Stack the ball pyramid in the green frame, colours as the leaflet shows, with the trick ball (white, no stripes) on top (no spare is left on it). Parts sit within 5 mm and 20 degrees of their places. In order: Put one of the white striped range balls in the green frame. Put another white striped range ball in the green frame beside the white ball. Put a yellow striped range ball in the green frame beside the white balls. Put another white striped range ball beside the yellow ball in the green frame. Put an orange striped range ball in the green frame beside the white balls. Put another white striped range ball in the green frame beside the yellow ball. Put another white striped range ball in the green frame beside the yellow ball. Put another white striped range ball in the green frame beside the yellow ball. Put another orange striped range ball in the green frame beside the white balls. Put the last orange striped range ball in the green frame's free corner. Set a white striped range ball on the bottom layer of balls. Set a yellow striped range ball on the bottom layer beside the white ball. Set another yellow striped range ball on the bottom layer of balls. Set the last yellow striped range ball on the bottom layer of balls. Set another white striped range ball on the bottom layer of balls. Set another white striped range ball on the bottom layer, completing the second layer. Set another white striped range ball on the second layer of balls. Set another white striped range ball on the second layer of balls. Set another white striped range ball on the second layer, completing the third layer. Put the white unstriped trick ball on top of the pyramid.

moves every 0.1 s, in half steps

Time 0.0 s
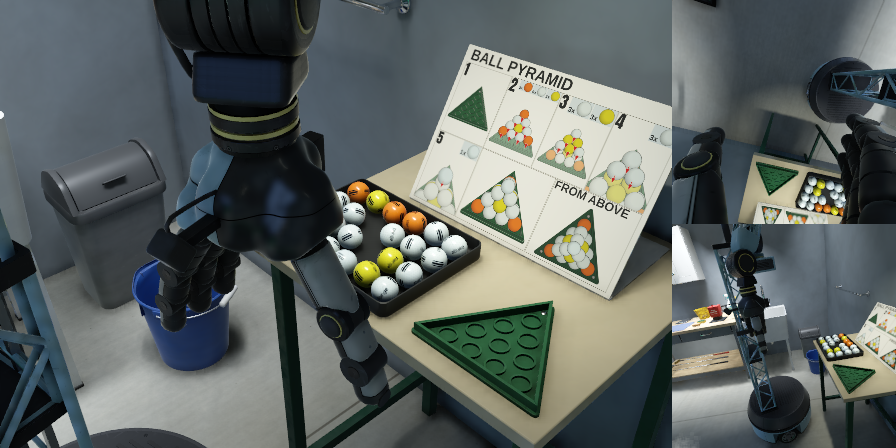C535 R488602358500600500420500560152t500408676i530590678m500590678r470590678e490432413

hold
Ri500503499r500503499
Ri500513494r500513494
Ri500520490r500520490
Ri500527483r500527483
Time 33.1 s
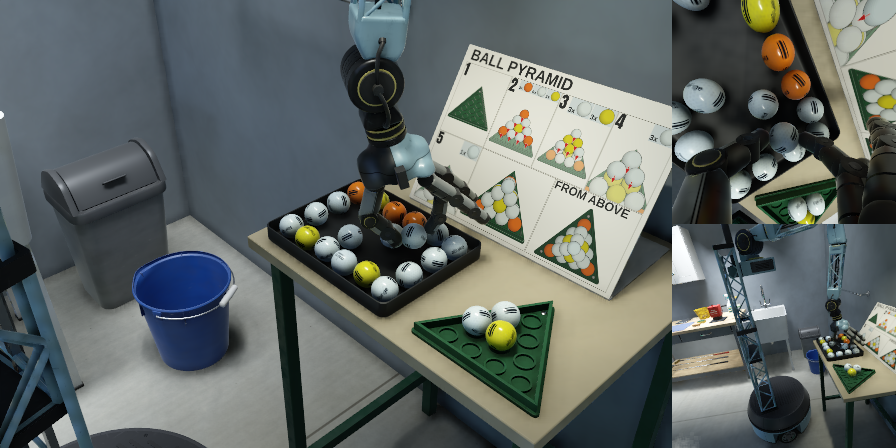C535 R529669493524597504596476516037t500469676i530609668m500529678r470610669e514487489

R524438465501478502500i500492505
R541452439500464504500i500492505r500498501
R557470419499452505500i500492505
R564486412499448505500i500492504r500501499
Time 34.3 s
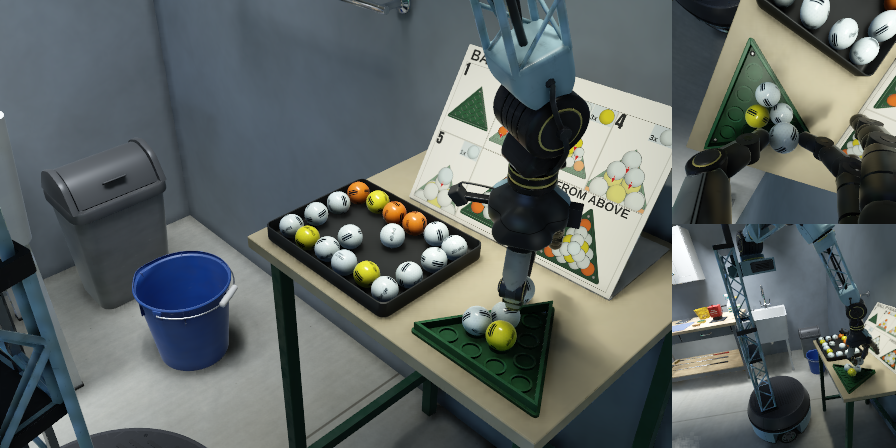C535 R563662444505599513536486592037t500469676i530594677m500529678r470599675e510490415

R529512458500476500500e484538456
R516506479499490498500e495518480
Rr500498500e498504497
R502498499499500498500
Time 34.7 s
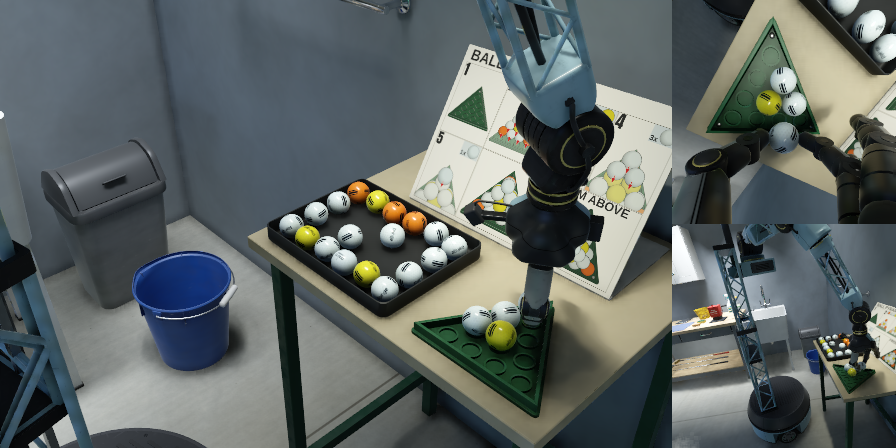C535 R566663440504599513529486595037t500469676i530594677m500529678r470596676e508495409

Rr500498501
hold
R499504503
R499516503
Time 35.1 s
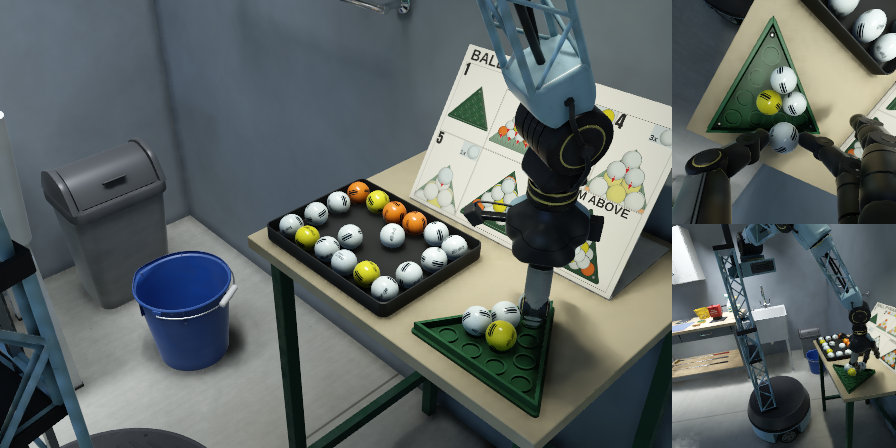C535 R566664440504599513529486595037t500469676i530594677m500529678r470595676e508495409

R500528500
R500536500
R498538501500498500500
R498532501
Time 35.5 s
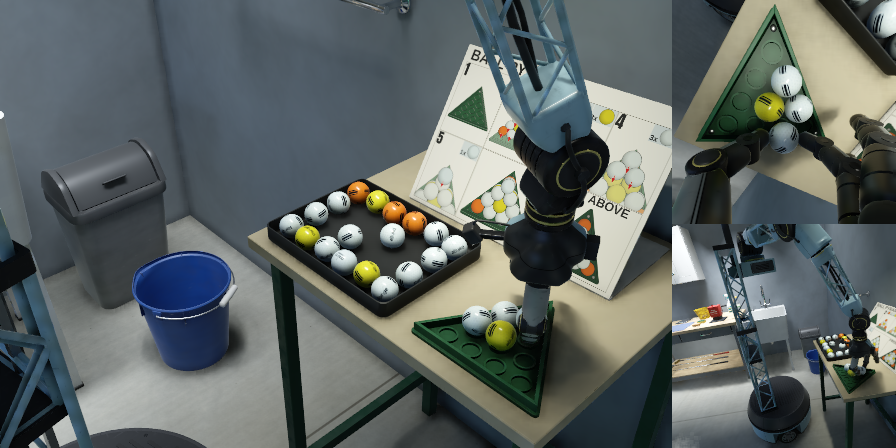C535 R566672440504599513528486595037t500469676i530594677m500529678r470595677e508502410

R498524501t500505499m500492498
R498516501t500501500m500498500
R498510501t500499500m500501500
R500504500
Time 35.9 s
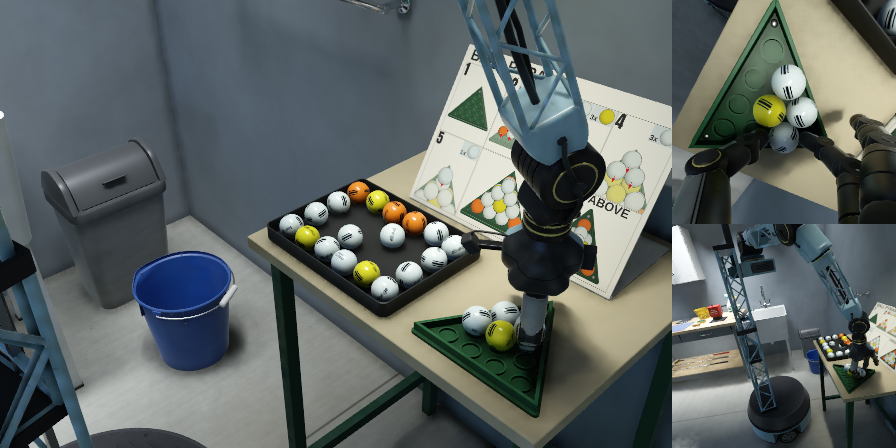C535 R566675440504599513528486595039t500468676i530594677m500530678r470595677e508506410

Rt500499500m500501500
Rt500499500
Rt500497500m500503500
hold
Ri500514493r500513493
Ri500519489m500502500r500517491
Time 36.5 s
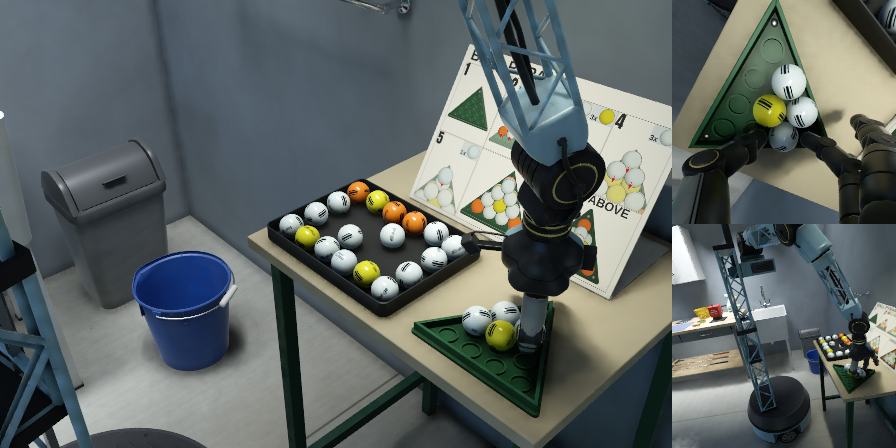C535 R566675440504599513528486595045t500465676i530597675m500533678r470598675e508506410

R500494500t500499500i500522486m500501500r500517490
R498484501i500515489r500514490
R498466501i500511491r500511492
R497452506i500507494r500510492
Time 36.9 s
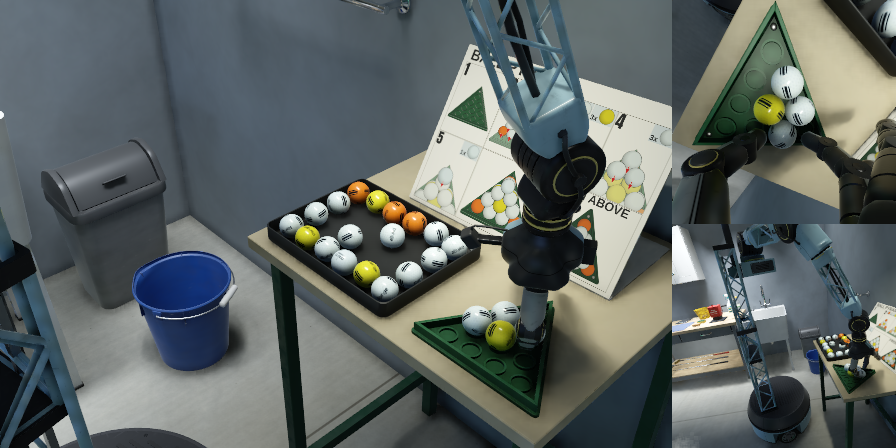C535 R566671440504599513528486595046t500464676i530620661m500534678r470618663e508503410

R490450522503498501500
R477460544504496500500r500504497
R464478569506496499500i500501499
R458490591506494499500
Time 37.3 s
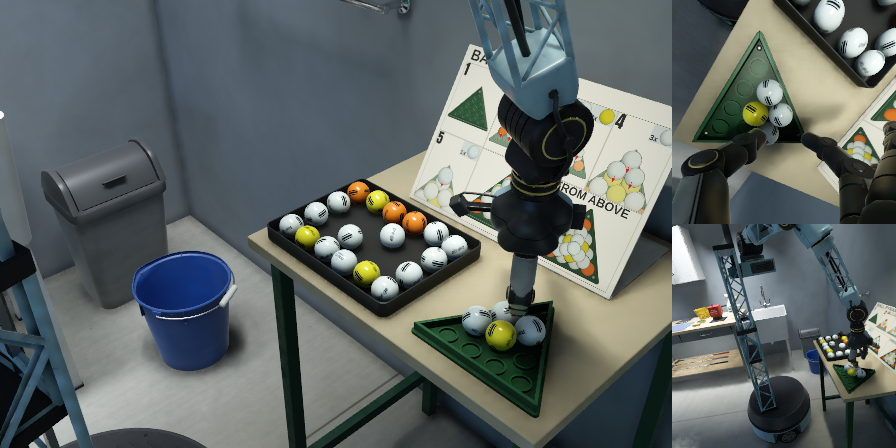C535 R561663449505599516526483595046t500464676i530624657m500534678r470624658e509493413

R452498600509492499500
R451498603509492499500i500501500
R448500602509492499500r500502498
R449500604510492497500
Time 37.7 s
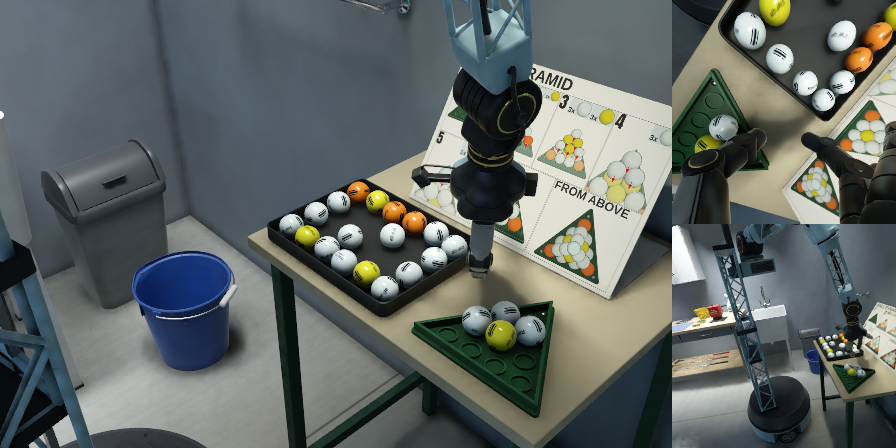C535 R551663471505597522521477595046t500464676i530625656m500534678r470623658e513489424

R449500604510492497500
R451500603509494499500
R451502603509494499500
R450504601509492499500
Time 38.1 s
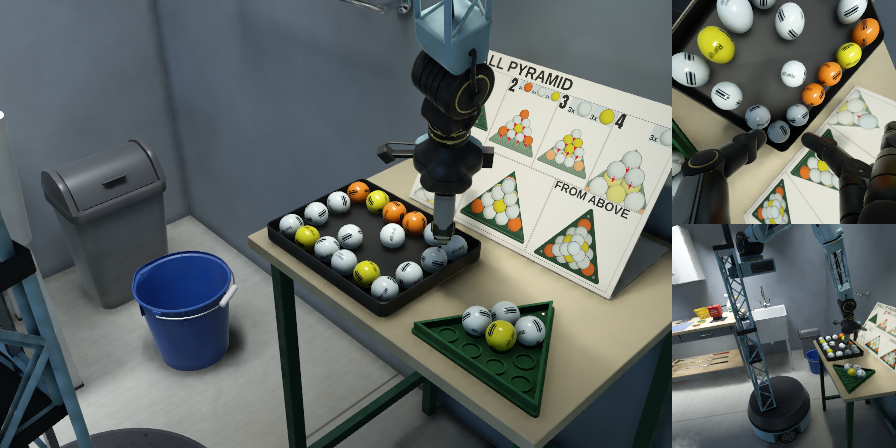C535 R540663493505596529516471594046t500464676i530625657m500534678r470623659e516488439

R455506591509492499500
R465506571509494499500
R477504544
R490502522
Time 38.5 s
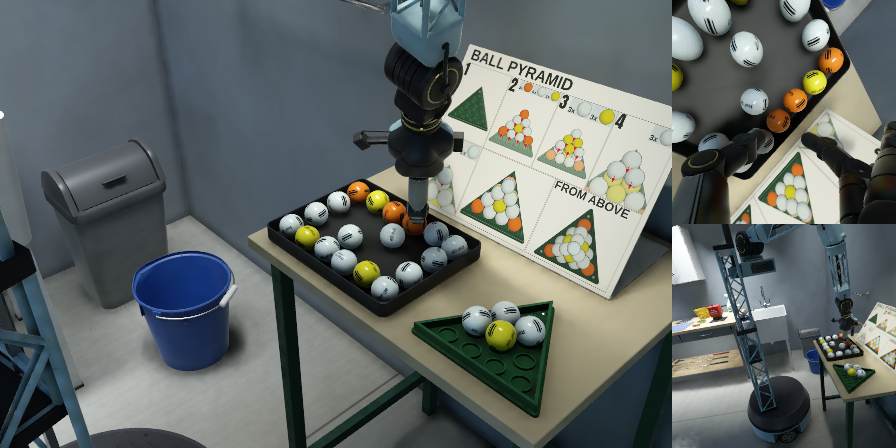C535 R532664508504594534512466593046t500464676i530625657m500534678r470623659e517490449

R496502509
hold
hold
hold
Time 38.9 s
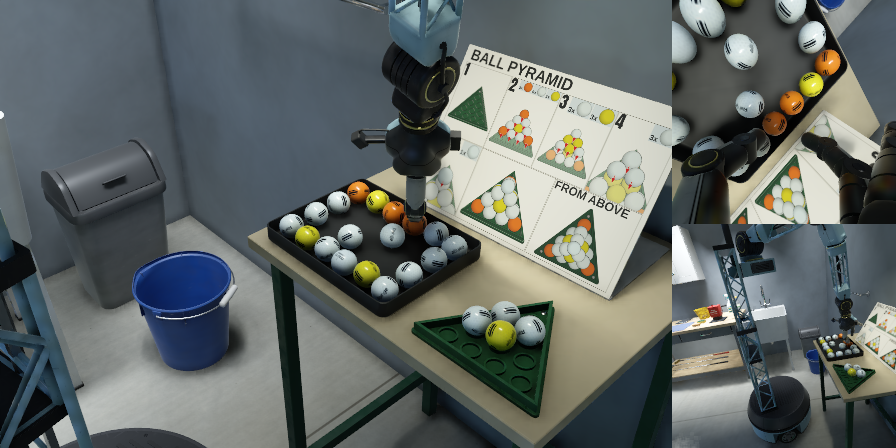C535 R532664510504594534512466593046t500464676i530625657m500534678r470623659e518490450

R500512500
R500528500
R497538499
R500538500
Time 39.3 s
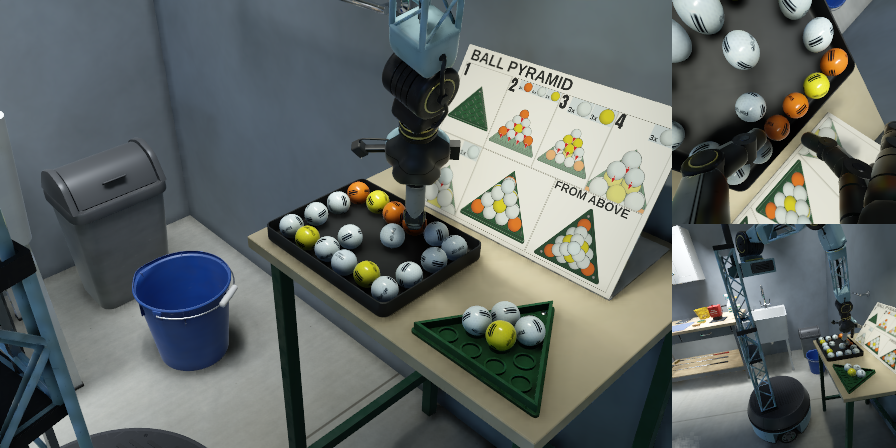C535 R532669510504594534512466593046t500464676i530625657m500534678r470623659e518495449

R498534501
R500528500t500502500m500498500r500502498
R500518500t500505500m500495500
R500510500t500505500
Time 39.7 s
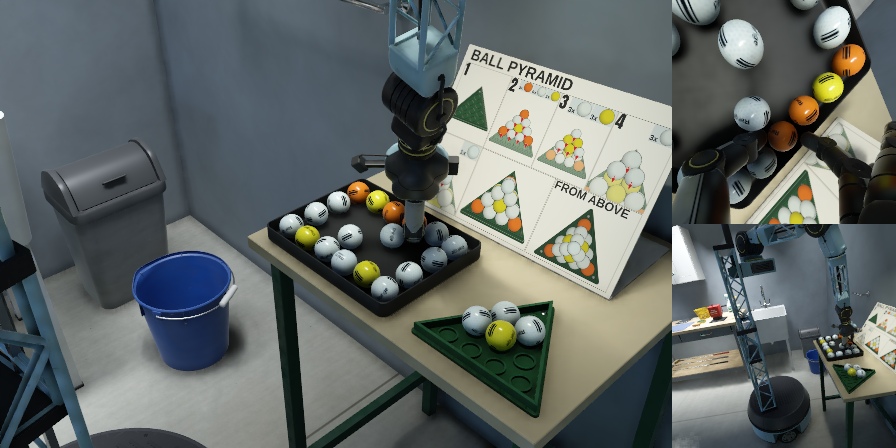C535 R532675510504594534512466593045t500465676i530625657m500533678r470622659e518501450

R502504499t500505500m500495500
R500502500t500505500m500499500
Rt500502499i500499501m500495499r500502498
Rt500504498i500496503m500490497r500499501
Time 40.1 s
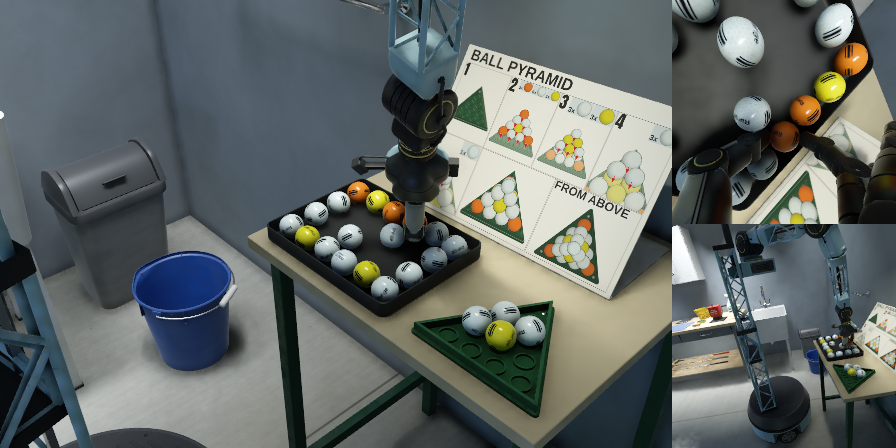C535 R532676510504594534512466593037t500470676i530625657m500530678r470622660e518502450

R500500500t500506498i500492507m500486496r500494505
R500496500i500493506r500492506
R500486500t500508498i500492506r500491507
R500468500i500492506r500492506
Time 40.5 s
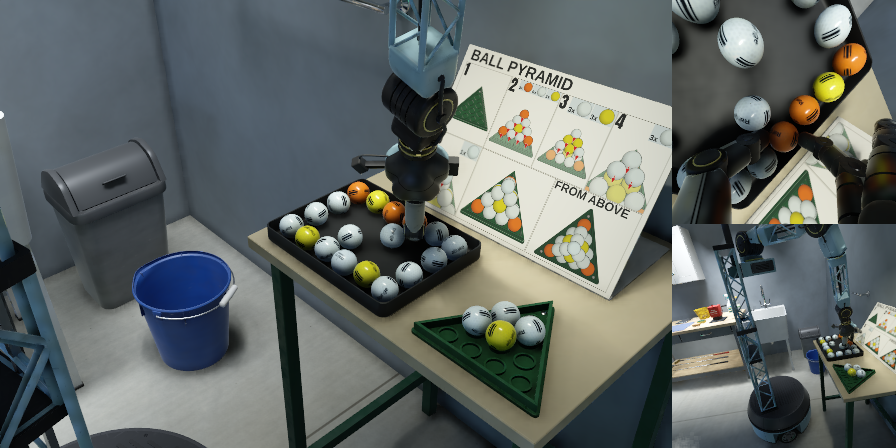C535 R532675510504594534512466593036t500469676i530618663m500528678r470615665e518500450

R502452496500498500500i500492506r500492505
R511444482498490501500i500492505r500496502
R523444468496482505500
R536460447492472507500i500497502r500495503
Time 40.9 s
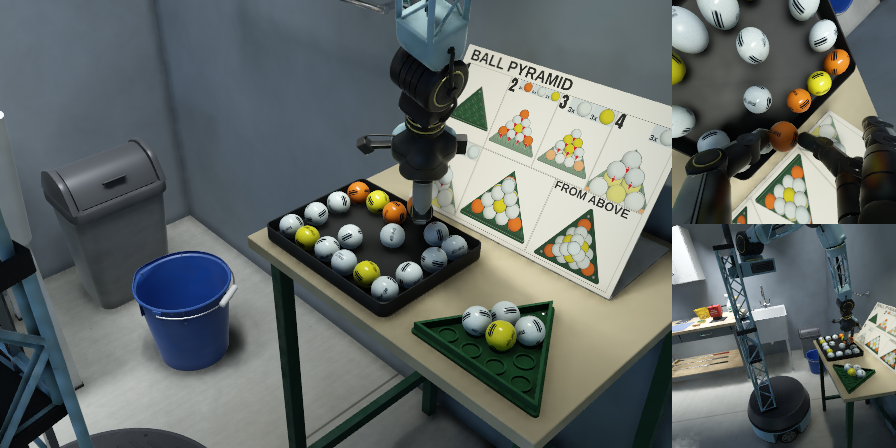C535 R534664506501595533506467594036t500469676i530606671m500528678r470607670e517491444

R550478427491464508500i500495503r500492504
R558492416491460508500
R563498413489458509500i500498501r500495502
R561500414488456507500i500499500r500495502
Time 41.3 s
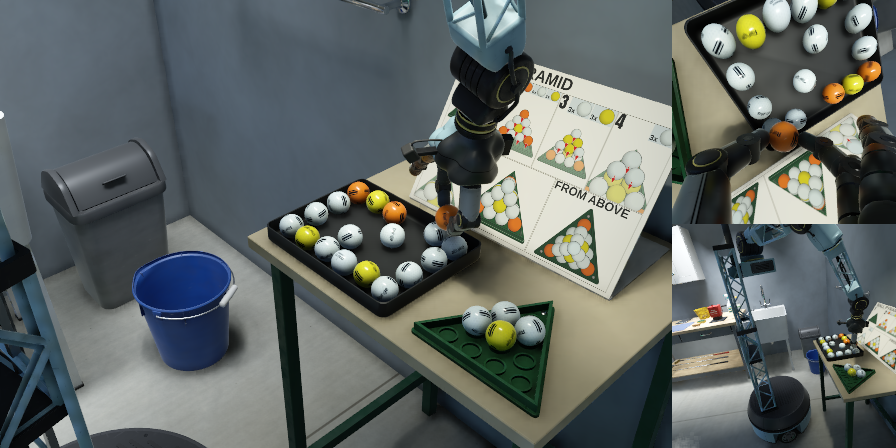C535 R546661489488596524479474594036t500469676i530602674m500528678r470599674e513498424

R559500415487456505500
R559500415484458505500i500498501
R559502415483458503500i500496502
R559502418485458502500
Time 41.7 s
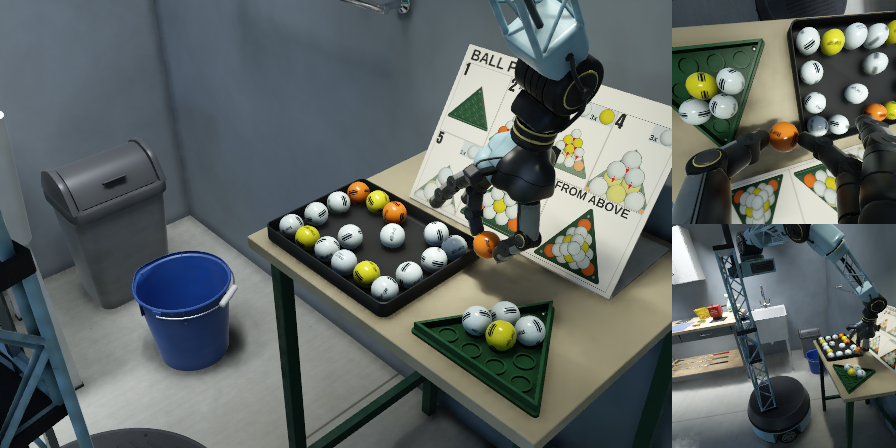C535 R558661470479597509451482585036t500469676i530600674m500528678r470595676e512504421

R557504419484458500500e502526515
R551506424486462499500
R544508435487468498500
R528508461490480499500
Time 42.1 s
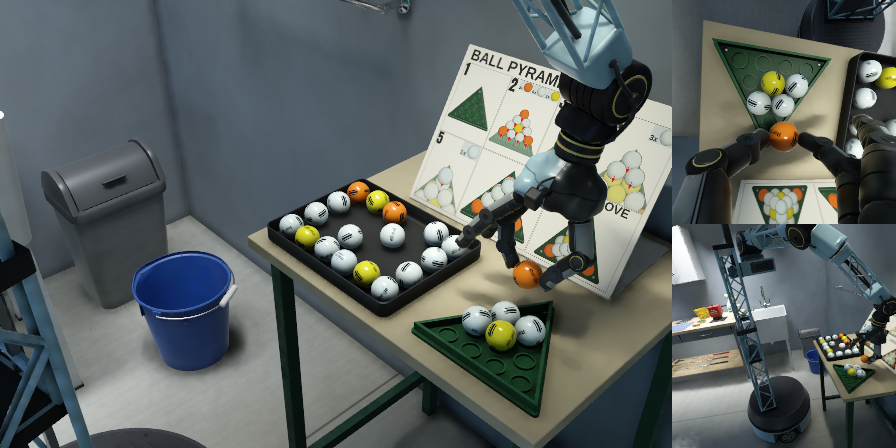C535 R569662454478597494429488570036t500469676i530598675m500528678r470595676e512510423

R515504482494490497500
R506502494496496498500
hold
R500500500
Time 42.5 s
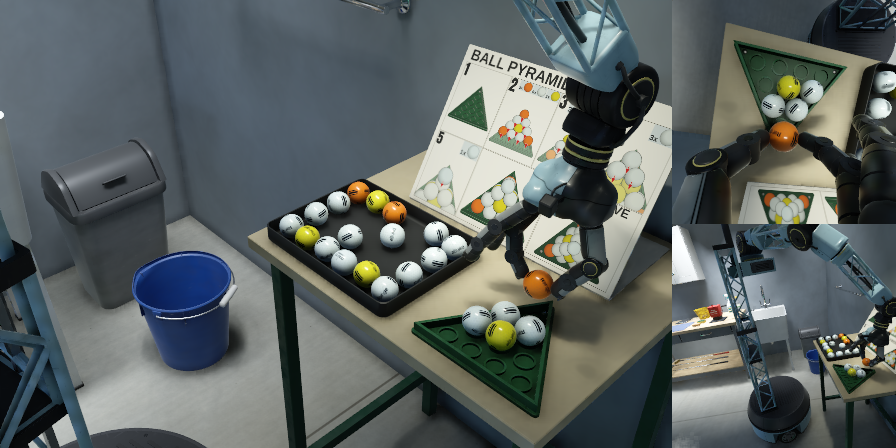C535 R571663451479597490426491566036t500469676i530598675m500528678r470595676e513511425

hold
R500502500
R498514501
R497530502
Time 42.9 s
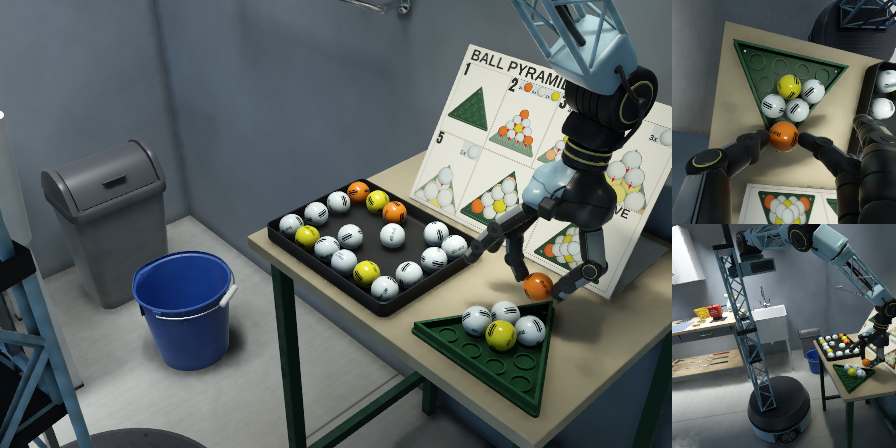C535 R571664451480597490426491567036t500469676i530598675m500528678r470595676e513512426

R497540502
R498540501
R500534500
R500528500t500506499i500499500m500491498
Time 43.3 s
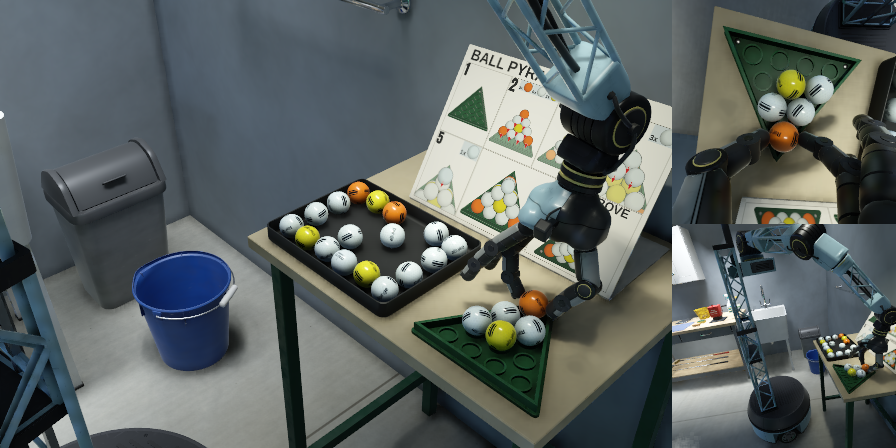C535 R571673451479597490426491567036t500469676i530598675m500528678r470595676e512519428

R500518500t500502499m500497499
R497512499t500499500i500501500m500501500
Ri500501500
R500500500t500499500m500501500
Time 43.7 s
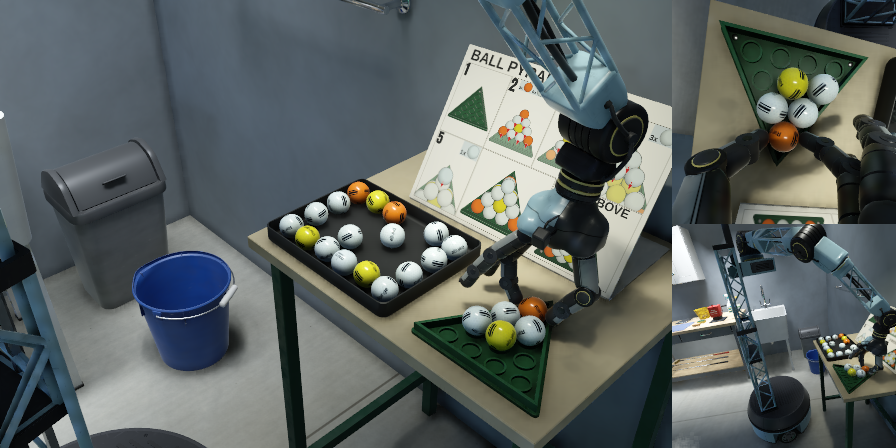C535 R571675451480597490426491567039t500468676i530598675m500530678r470595676e512522429

Rt500499500
Rt500497500m500503500
Rt500496500
Rt500497500
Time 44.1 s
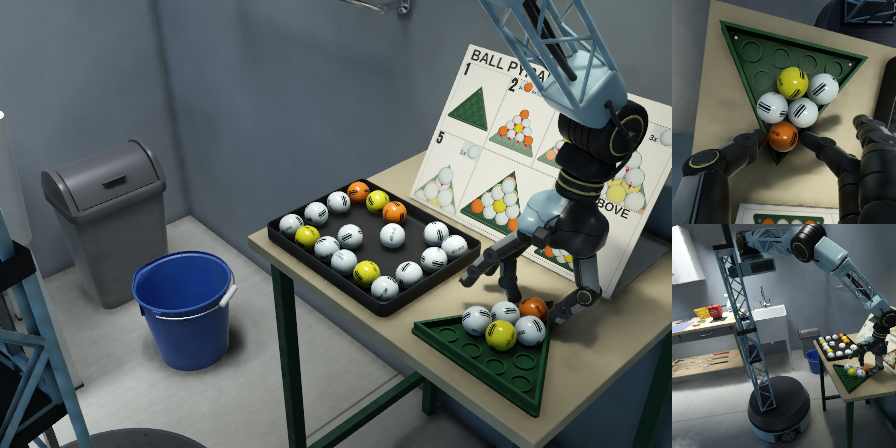C535 R571675451480597490426491567044t500465676i530598675m500533678r470595676e512522429

R500498500i500511494r500512494
R500494500i500515491m500501500r500520489
R500486500i500515490r500520488
R498470501i500512491r500516489e500474484
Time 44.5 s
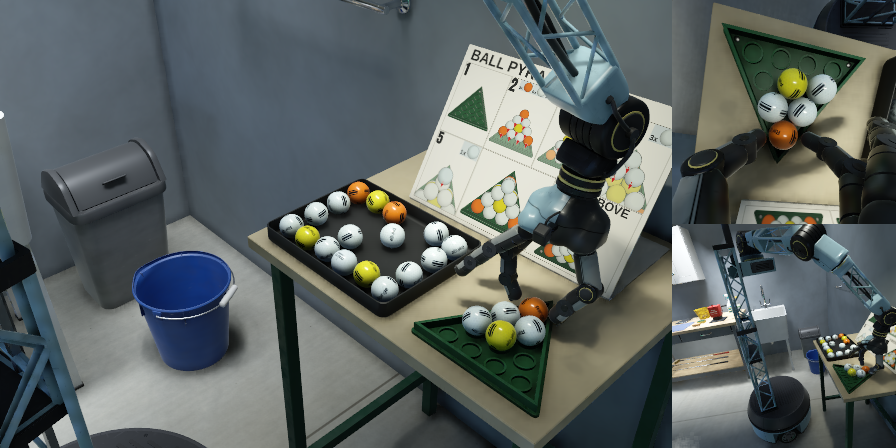C535 R571674451480597490426491567046t500464676i530611668m500533678r470613666e512521429

R495456503i500512490r500510492
R484452512503502501500i500510492r500507494
R470456524504502500500
R447472540506504499500
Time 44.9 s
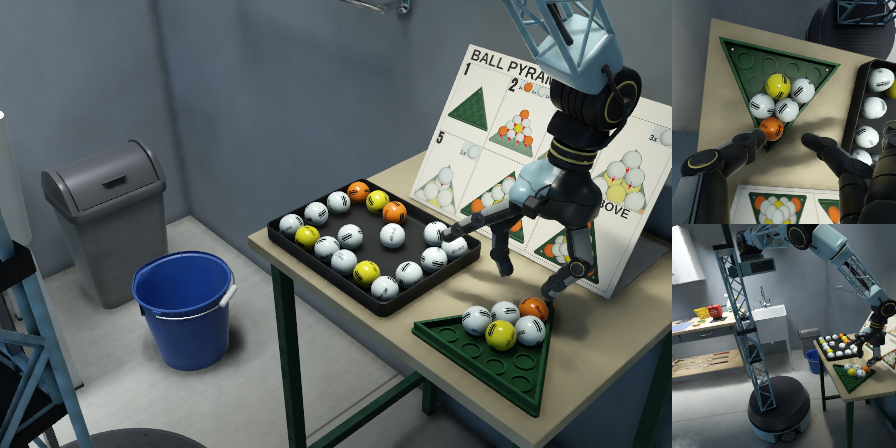C535 R566664455481598492426491567046t500464676i530624657m500534678r470624658e513510425

R427488554507506500500r500501499
R416498563510508501500e499466491
R415498565512508500500e497470488
R414498564512508500500e500472496
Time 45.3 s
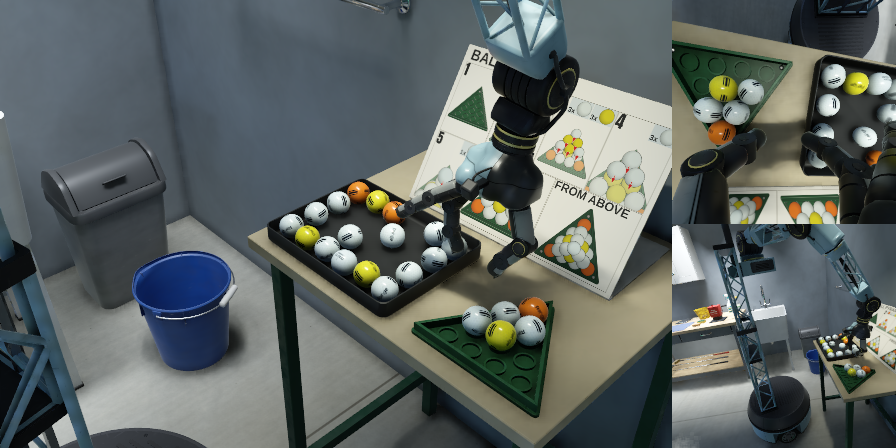C535 R548663468481598500430487570046t500464676i530624657m500534678r470624657e513501423

R414500564512506500500e503474505
R415500565509506499500
R415500565509508499500
R414500566512508500500e505482520
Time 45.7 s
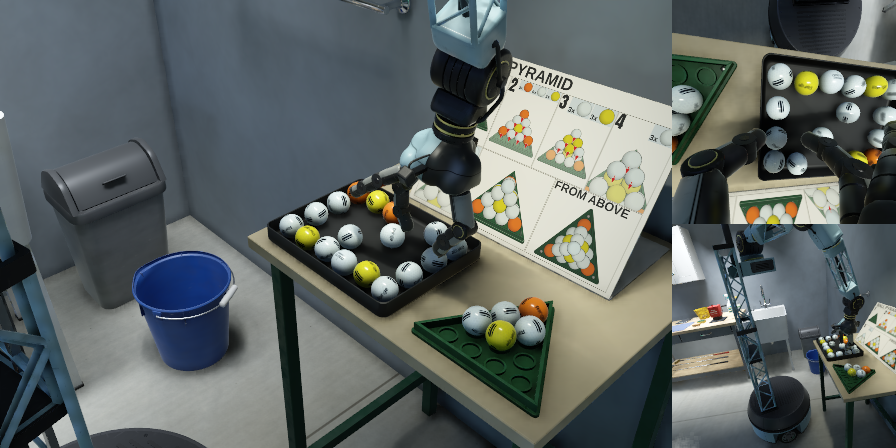C535 R533663480482598506433483573046t500464676i530624657m500534678r470624657e514494428

R414500564512508500500e505482525
R414500564511508498500e509478548
R414502564509508499500e512474572
R423504559509506499500
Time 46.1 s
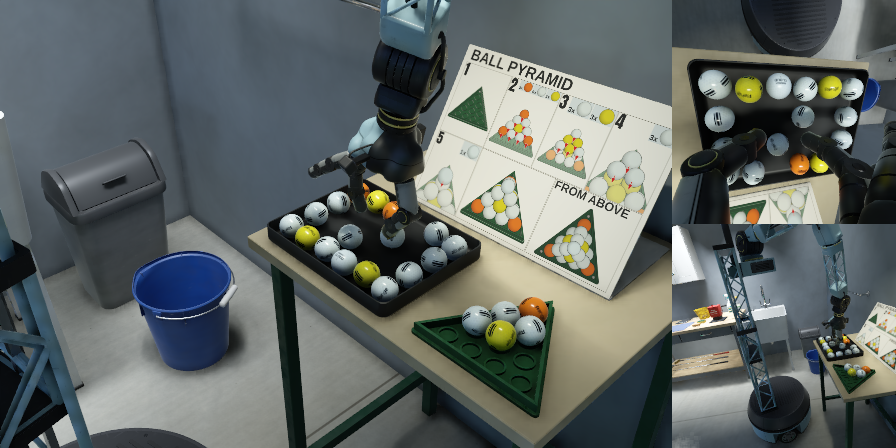C535 R512664496484598515438478576046t500464676i530624657m500534678r470624657e516489440

R436506549509506499500
R460504530
R477504516
hold
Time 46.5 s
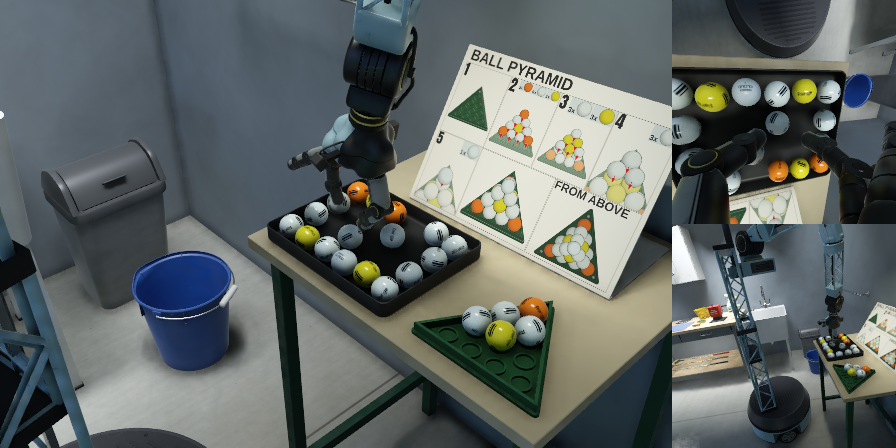C535 R504664502485597519440476576046t500464676i530624657m500534678r470624657e518486456

hold
hold
hold
R500514500
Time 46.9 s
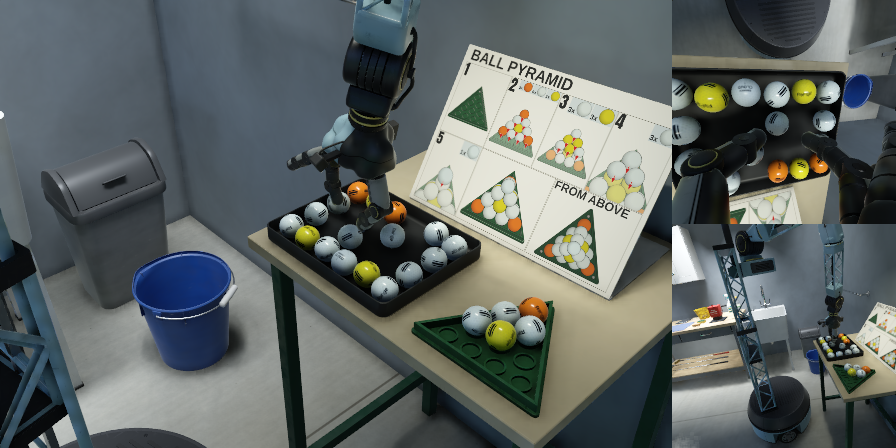C535 R504665502485597519440476576046t500464676i530624657m500534678r470624657e518486456

R500530500
R498540501
R500538500
R499534498
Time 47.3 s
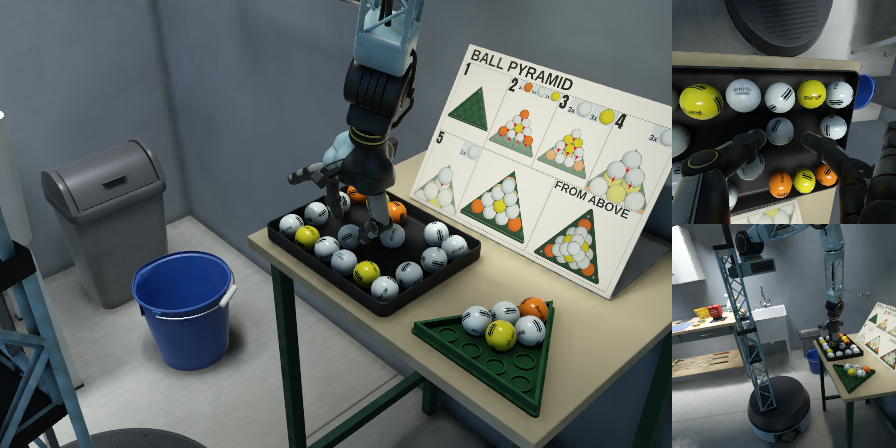C535 R504673502484597519440476576046t500464676i530624657m500534678r470624657e518494456

R499526498t500502500m500498500
R500518500t500505500m500495500
R500512500
Rt500505500m500495500
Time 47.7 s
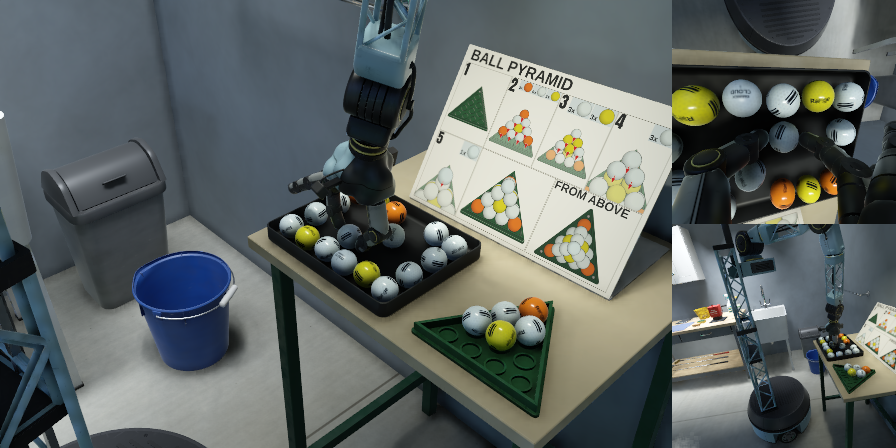C535 R504676502484597519440476576040t500467676i530624657m500530678r470624657e518498457

Rt500501500m500499500
Rt500502499i500499501m500494498r500499501
Rt500505498i500493505m500490497r500493505
Rt500507498i500493506m500487496r500493506
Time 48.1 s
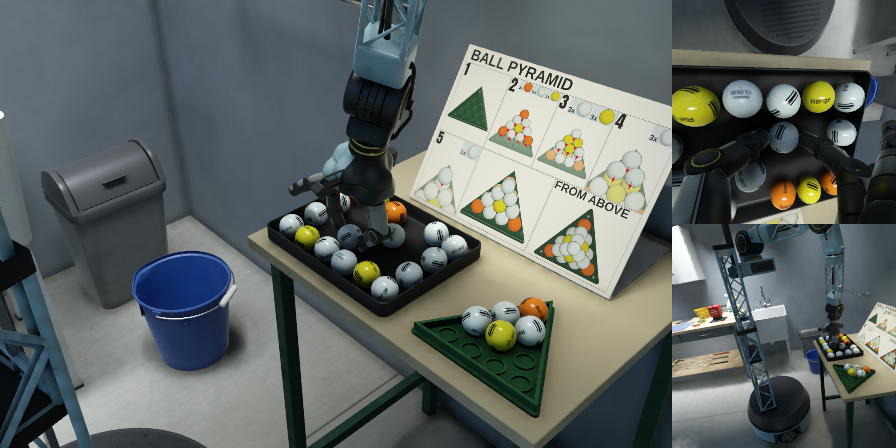C535 R504676502485597519440476576037t500468676i530620661m500529678r470620661e518498458

R502494499i500492506r500492506
R503486498t500508498i500492506m500489497r500492506
R510468485i500492506r500492506
R519452468499500498500i500492505r500492505
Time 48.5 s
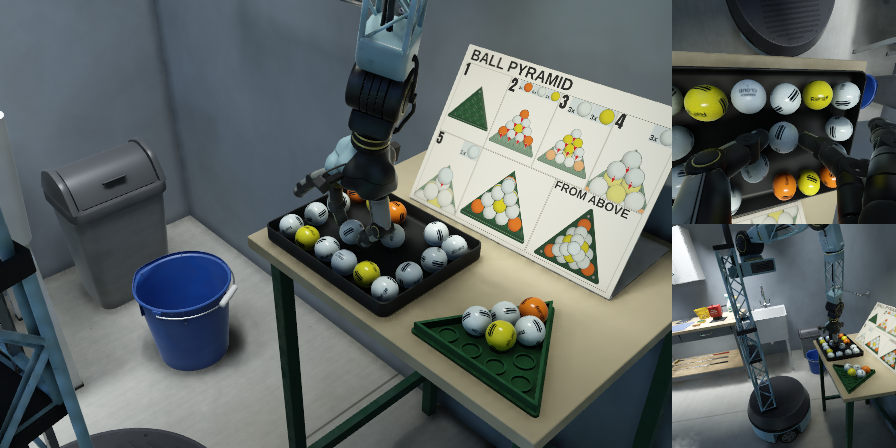C535 R506672499485597519440476576037t500468676i530611667m500528677r470611667e518495455

R533444446i500492505r500492505
R543446431499500498500i500492505r500492505
R548462419497500499500i500492505r500492505
R551480417496500498500i500492504r500492504
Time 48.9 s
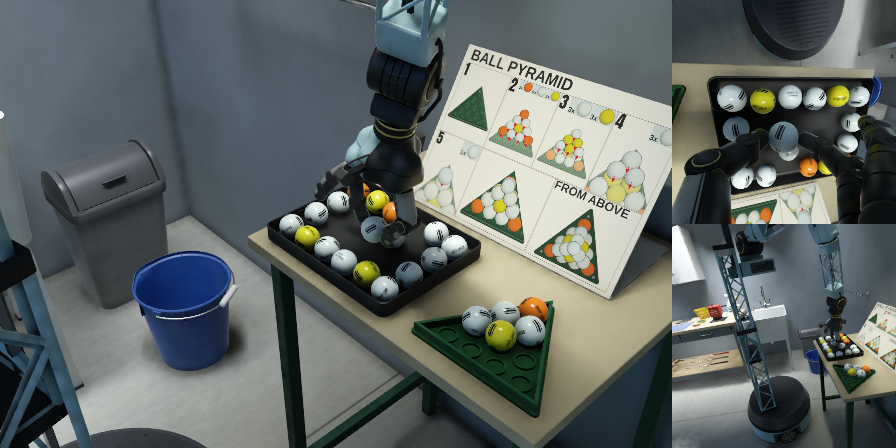C535 R514662486487598517439478576037t500468676i530603673m500528677r470603673e515486435

R551494417
R551498417497502499500e473518402
R552500414496502498500i500497501r500497501e471516410
R553500416e472516424
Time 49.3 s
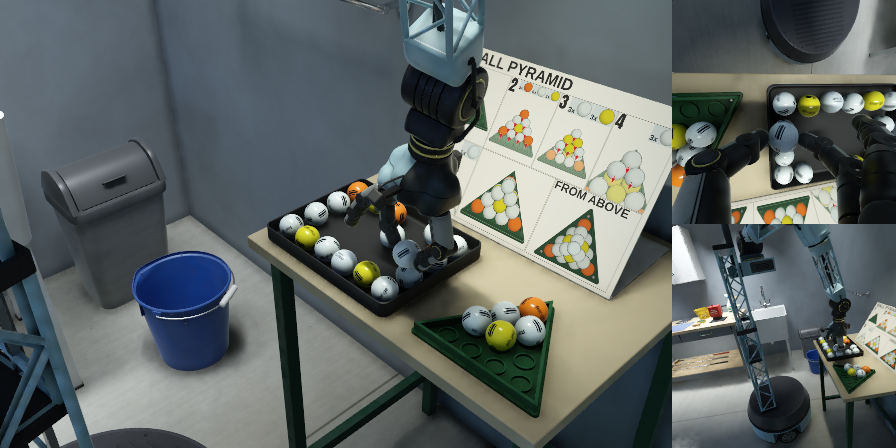C535 R527662466488598515439481577037t500468676i530596676m500528677r470596676e510489414

R550502418498500497500e473518433
R552500419496500498500e474512443
R551500417495500496500e473514446
R552502419e475518450
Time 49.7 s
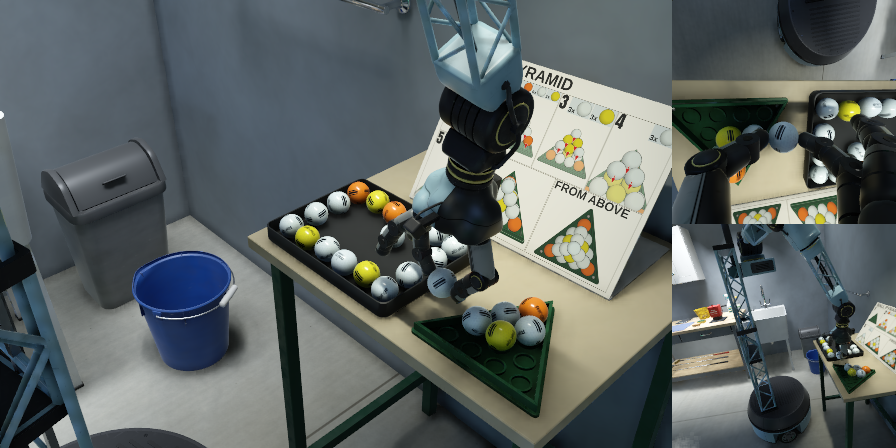C535 R538662448490599513439484577037t500468676i530595676m500528677r470595676e504493400

R545506426496500498500e477520460
R538508438e483520471
R524508461
R516500479498500497500
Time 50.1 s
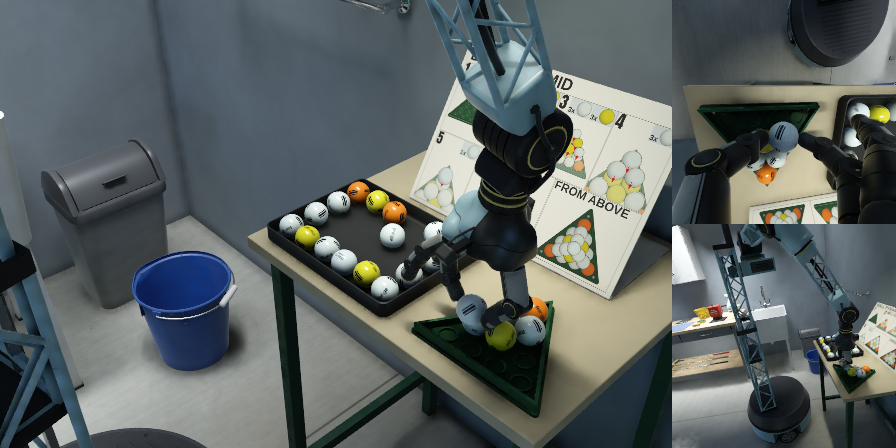C535 R545663437490599512439485578037t500468676i530595676m500528677r470595676e499497393

R503504494
hold
hold
hold
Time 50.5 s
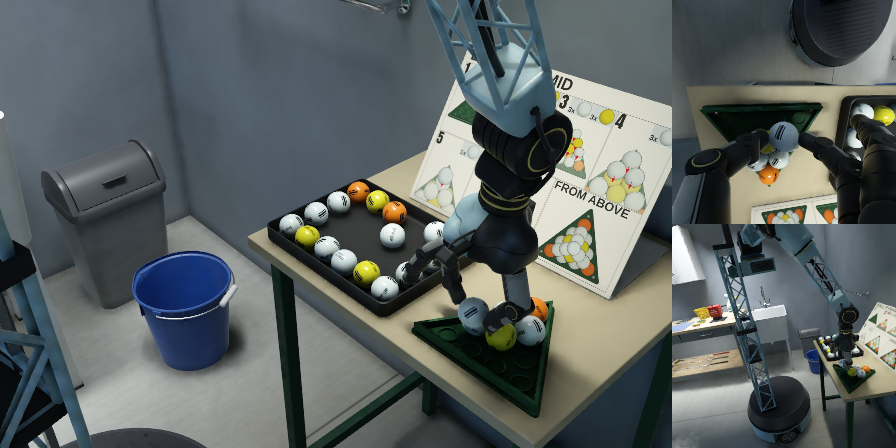C535 R545663436491599511439486578037t500468676i530595676m500528677r470595676e500497393

R499514498
R498530497
R499540498
R500538500
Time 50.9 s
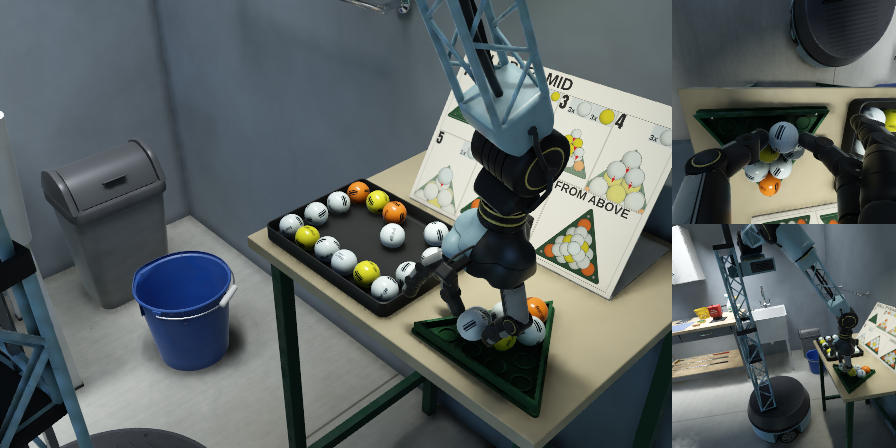C535 R545670436491599511439486578037t500468676i530595676m500528677r470595676e500502394

R500534500
R501526502t500506499m500492498
R501518502t500502500m500497500
R500510500t500499500m500501500
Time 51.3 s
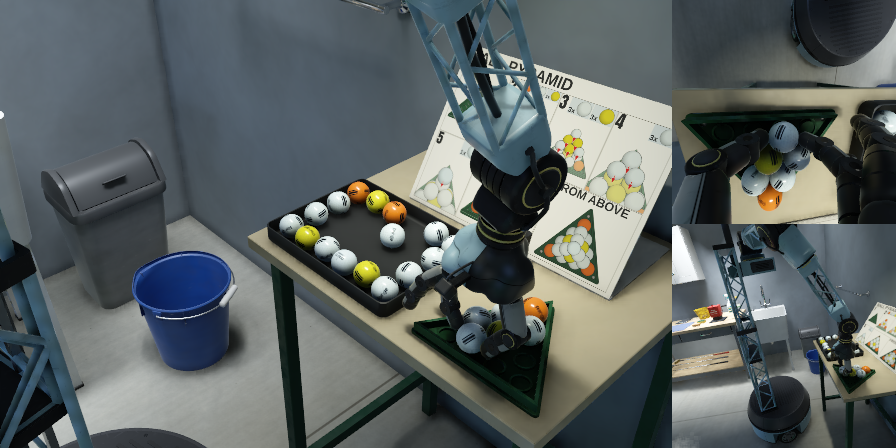C535 R546675436491599511439486578038t500468676i530595676m500529678r470595676e500508395

R500506500
Rt500499500
Rt500499500m500501500
Rt500497500m500503500
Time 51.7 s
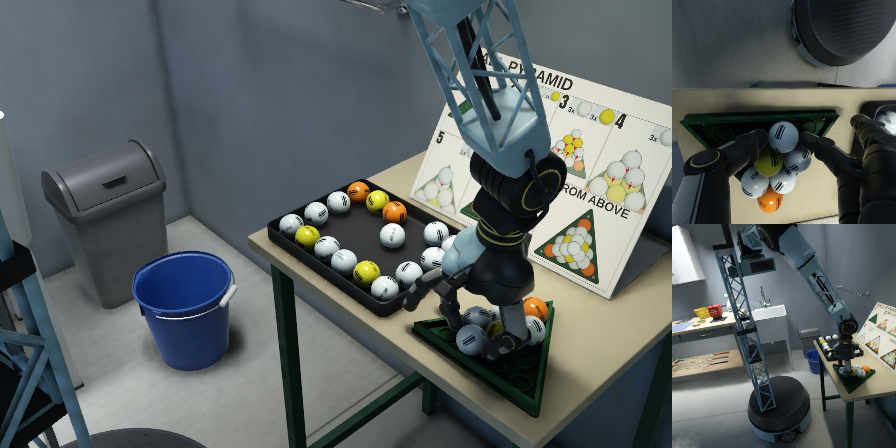C535 R546676436491599511439486578041t500466676i530595676m500531678r470595676e500508395

hold
R498498501i500502499r500502499
R498494501i500515492r500515492
R500486500i500520489m500501500r500520489
